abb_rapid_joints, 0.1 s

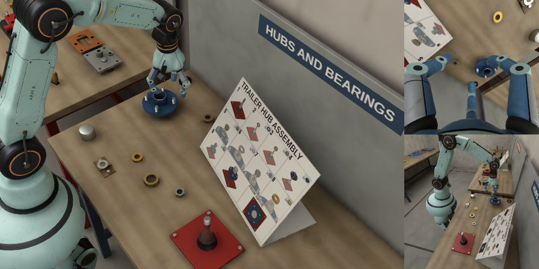R joints -2 16 100 0 59 -101, 473 12 255, 0 0 -100, -23 97 0, 72, tips 0 -50 147, 36 21 146, -36 21 146. Torso joints 309. Base. Camera -95 -913 1242, 40 54 -75, 80 -60 -1
MoveAbsJ [-1.7,15.9,100.0,-0.4,58.9,-101.2], vmax, fine, tool0;
g_MoveTo 72.4;
Set_thumb [0.0,-49.5,146.7];
Set_index [35.9,20.9,146.3];
Set_middle [-35.9,20.9,146.3];
Set_torso [309.4];
Set_base [0.0,0.0,0.0];

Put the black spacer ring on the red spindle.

MoveAbsJ [-5.6,21.7,94.6,-0.8,57.8,-99.2], vmax, fine, tool0;
g_MoveTo 49.0;
Set_thumb [0.0,-33.5,144.7];
Set_index [21.9,12.9,143.3];
Set_middle [-21.9,12.9,143.3];
